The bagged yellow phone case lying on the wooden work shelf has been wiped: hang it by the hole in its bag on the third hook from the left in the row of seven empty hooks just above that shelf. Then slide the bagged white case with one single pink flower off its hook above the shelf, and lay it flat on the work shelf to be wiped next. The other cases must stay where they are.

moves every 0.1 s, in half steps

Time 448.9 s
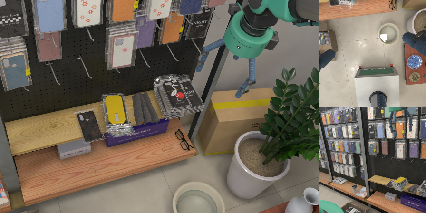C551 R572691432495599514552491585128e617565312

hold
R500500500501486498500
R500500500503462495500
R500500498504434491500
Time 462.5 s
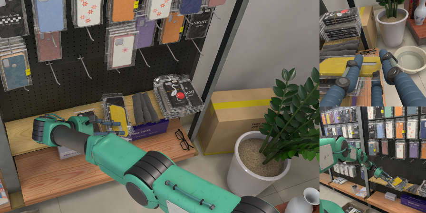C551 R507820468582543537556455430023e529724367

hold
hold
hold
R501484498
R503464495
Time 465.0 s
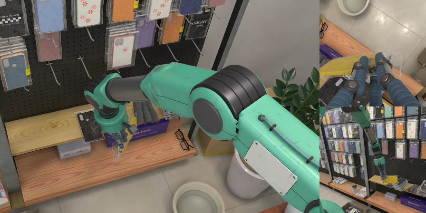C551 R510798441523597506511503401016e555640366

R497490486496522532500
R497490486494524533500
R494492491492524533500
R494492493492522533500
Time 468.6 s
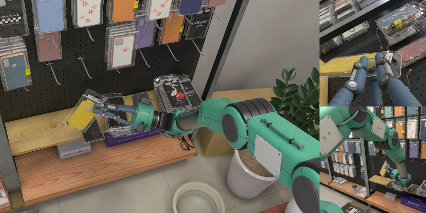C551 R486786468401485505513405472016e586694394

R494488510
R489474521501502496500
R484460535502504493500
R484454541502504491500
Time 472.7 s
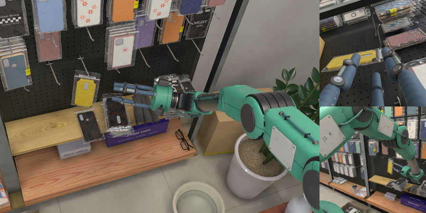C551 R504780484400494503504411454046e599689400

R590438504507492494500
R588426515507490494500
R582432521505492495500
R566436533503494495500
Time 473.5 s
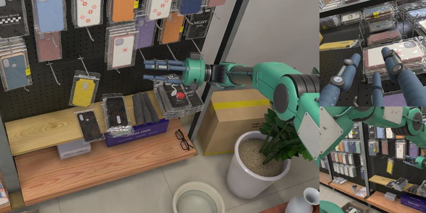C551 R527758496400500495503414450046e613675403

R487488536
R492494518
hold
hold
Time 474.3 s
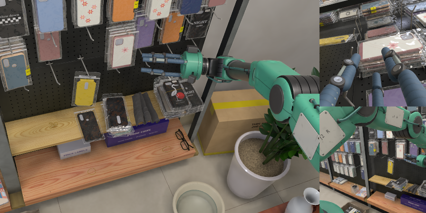C551 R525756501400500496503414450046e612678405

hold
hold
hold
hold
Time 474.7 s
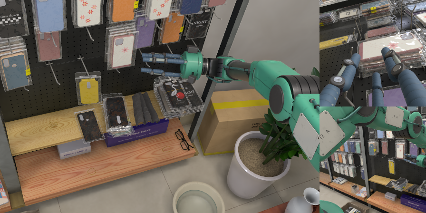C551 R525756501400499496503414450046e612678405

hold
hold
hold
hold
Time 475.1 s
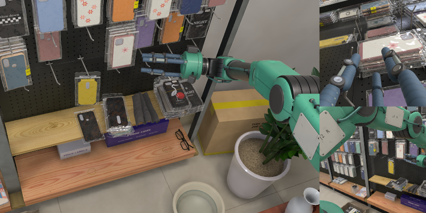C551 R525756501400499496503414450046e612678405

hold
hold
R487500499500496498500
R475500498500494498500
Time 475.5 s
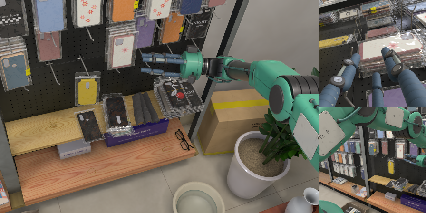C551 R525756501400500495503413450046e612678405

R470500497500494498500
R474498494500494500500
R478498493500494500500
R482502492
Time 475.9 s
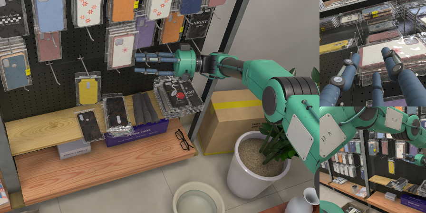C551 R519757500401501490504413450046e609681406

R487498491500496500500
R489498488500496500500
R488500485500496500500
R483496482
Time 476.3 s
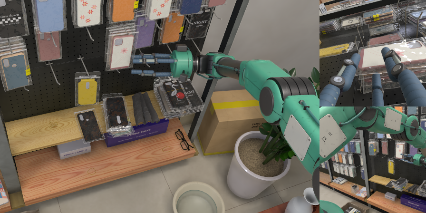C551 R516757498401501487506413451046e607681405

R480498485500498500500
R478500485
R480502486
R483500488
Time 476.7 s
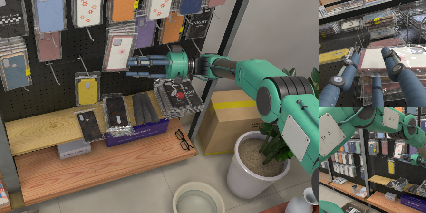C551 R512757494401501487506413451046e604679404

R488498495
hold
hold
R500500500500500500468
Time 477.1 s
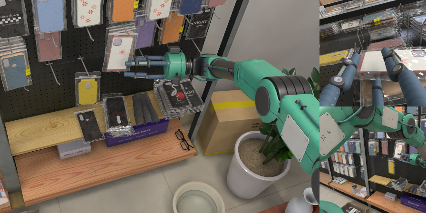C551 R510756494401501487506413451046e604679404

hold
hold
hold
hold
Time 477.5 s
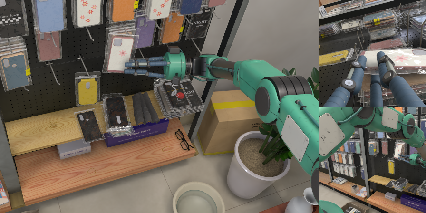C551 R510757494401501487506413451017e604679404

hold
hold
R502498500500500500496
hold
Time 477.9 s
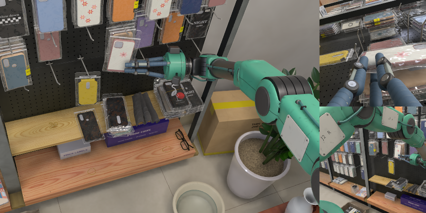C551 R510757494401501487506413451017e604679404

hold
hold
hold
hold
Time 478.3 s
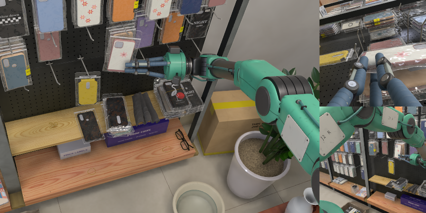C551 R510756494401501487506413451017e604679404

hold
hold
hold
hold
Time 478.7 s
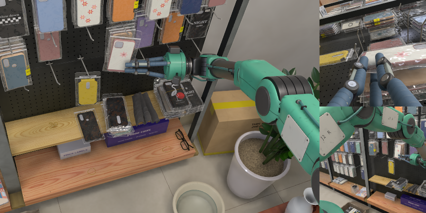C551 R510756494401501487506413451017e604679404

hold
hold
hold
hold
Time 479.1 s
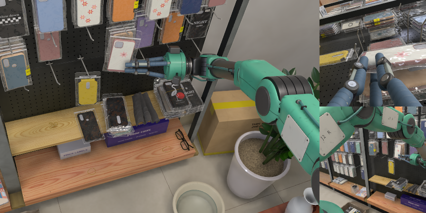C551 R510756494401501487506413451017e604679404

hold
hold
hold
hold
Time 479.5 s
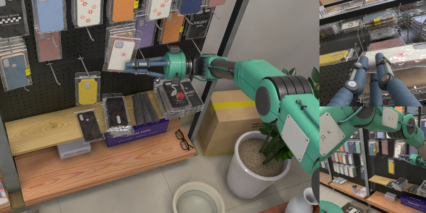C551 R510756494401501487506413451017e604679404

R504494491
R508486482
R512480472
R515484463
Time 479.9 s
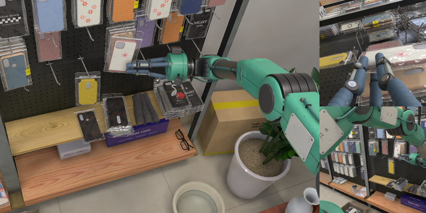C551 R512754490401501487506413451017e604674402

R519492452
R520504441498498500500
R504526433489500497500
R483542426480502493500
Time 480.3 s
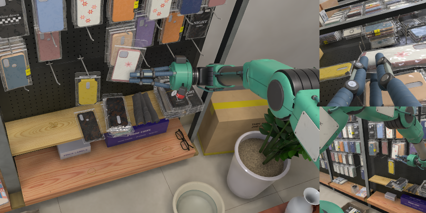C551 R514755479401501488505412453017e605665398

R463556421473504490500
R456562422470504489500
R451566422468504487500
R449564422466506486500
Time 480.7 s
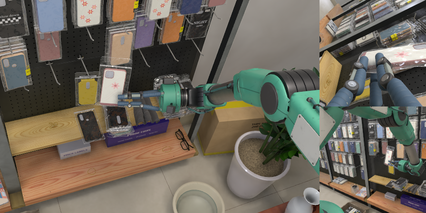C551 R505768462401506490497404474017e599663393

R448564424466508486500
R447564429466508486500
R445562438464508488500
R445560446464508488500
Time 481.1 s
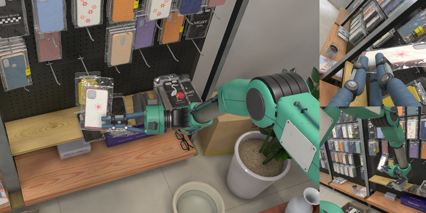C551 R493782447401513494487401500017e589664389

R443560455464510488500
R443556461466510488500
R443556469466512488500
R443552477466512488500
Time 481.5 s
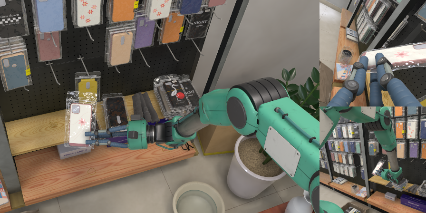C551 R483793440402518496481405524017e579668387

R442550484464514488500
R441548488465514490500
R442548492467514490500
R441546496467516490500
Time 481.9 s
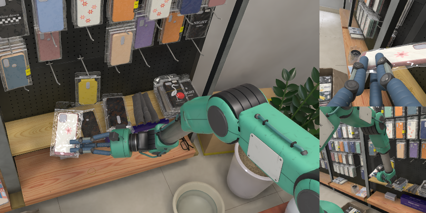C551 R468805437403526500478418553017e569673385

R442546498466516488500
R442546498466516488500
R442546498467514490500
R442546498467514490500
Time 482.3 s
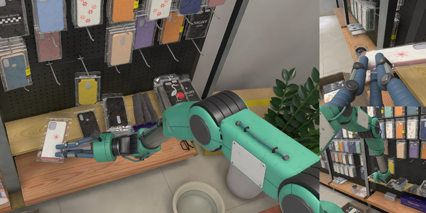C551 R457814436405532502479434572017e560679383

R442546500467516490500
R446542497468514489500
R458532498477512491500
R475518500486508495500
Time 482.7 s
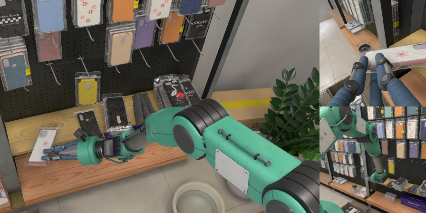C551 R444824436408540503484456588017e552686381

R489508499493504498500
R496500501
hold
hold
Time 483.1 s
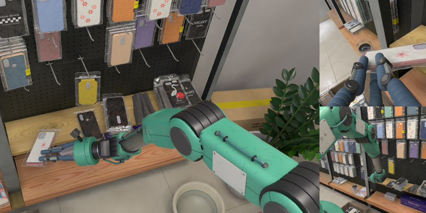C551 R443825436409541503485459590017e551686381

R497504511
R492512525
R483524546
R476530562
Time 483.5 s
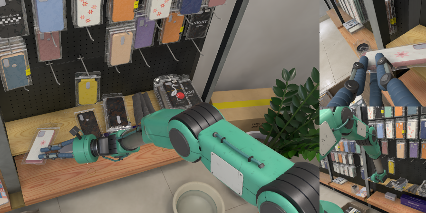C551 R441828441409541503484459590017e551692383

R475532564502500500500
R478528553
R483522537
R491518523
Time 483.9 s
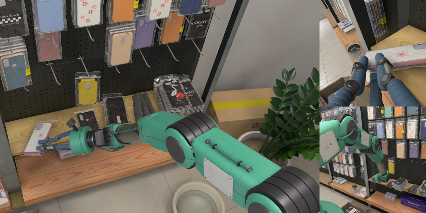C551 R437835453409541502483458589017e551705386

R495516514
R496518509
R496514507
R497514505
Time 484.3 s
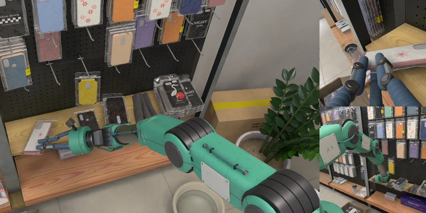C551 R435838455409541503484458589017e552710386

hold
hold
hold
hold
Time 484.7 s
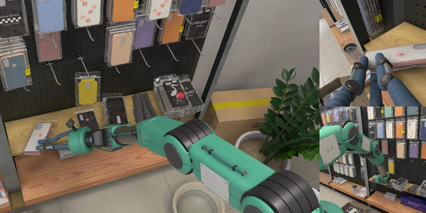C551 R435839455409541503484458589017e552712386

hold
R500500500500500500530
hold
hold
hold
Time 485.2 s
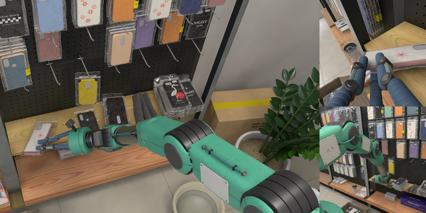C551 R435839455409541503484458589025e552712386

hold
hold
hold
R500506500
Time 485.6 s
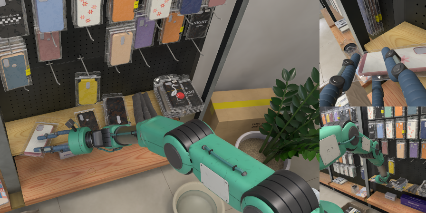C551 R435839455409541503484458589047e552712386

R498514500
R496520501
R496520501
R498522499
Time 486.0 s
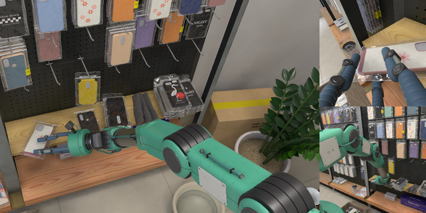C551 R435844456409541503484458589047e552716386

R501522498
R515514492
R533506483
R544498477
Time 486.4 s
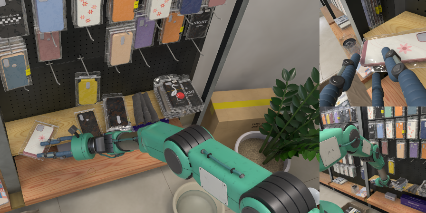C551 R439846453409541503484458589047e553717386

R547496476500500498523
R546488468
R540472463
R537456449
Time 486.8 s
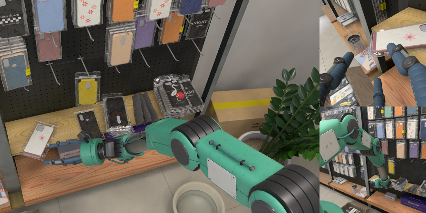C551 R448843446409542504485458589070e555707386

R535442442
R535432435
R534436438
R527448450
